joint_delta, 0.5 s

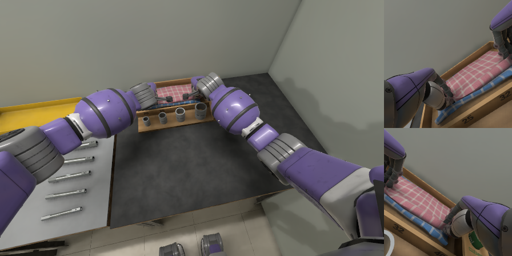R joints 53 15 -32 75 5 -54 32, 641 -135 41, 20 0 -98, 98 0 20, 0, tips 15 44 123, 21 57 127, 3 56 126, -13 55 122. L joints 77 19 -81 69 14 -53 72, 642 50 41, 20 0 -98, -98 0 -20, 0, tips 16 -43 123, 22 -57 126, 3 -56 125, -13 -55 121. Torso joints 479. Base. Head -11 56. Camera 131 -14 556, 55 -11 -83, -20 -98 0

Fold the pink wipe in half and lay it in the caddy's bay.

R489514488523500494517500t501503499i500497499m500499500 L492510500525490488509500t501495498i499504499m500501500 B500500500
